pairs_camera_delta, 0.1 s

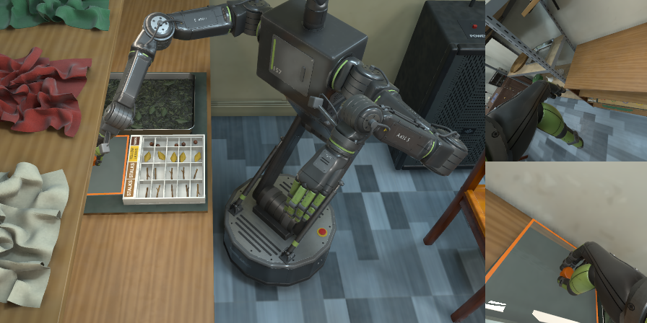R -464 1 1462, -6 64 77, -100 -8 -1, 13, tips 15 31 124, 21 57 125, 4 61 125, -13 54 121, -28 56 109. L 142 76 1050, -4 64 77, 72 -51 47, 96, tips 15 12 123, 21 -106 124, 4 -106 125, -13 -107 122, -28 -104 102. Base. Camera 1231, 5 -64 -77

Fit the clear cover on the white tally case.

R: position x=+42 y=-5 z=+4 rotation rx=+0.1 ry=+0.1 rz=+0.0 grip=-12 thumb thumb_x=+1 thumb_y=+9 thumb_z=-2 index index_x=-1 index_y=-6 index_z=-1 middle middle_x=+0 middle_y=-4 middle_z=-2 ring ring_x=+0 ring_y=+1 ring_z=+0 little little_x=+0 little_y=+0 little_z=+0 | L: position x=+0 y=+0 z=+0 rotation rx=+0.0 ry=+0.0 rz=-0.1 | base forward=+0 left=+0 turn_left=+0.0
